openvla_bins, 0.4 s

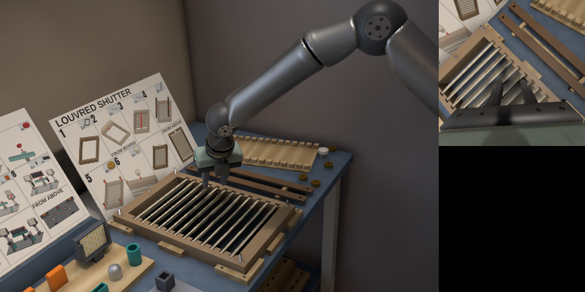R -13 92 1102, -9 67 73, 96 -14 25, 38. Base. Camera 1459, -8 -89 -45

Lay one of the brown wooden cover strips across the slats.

191 114 143 87 73 61 87 128 128 128
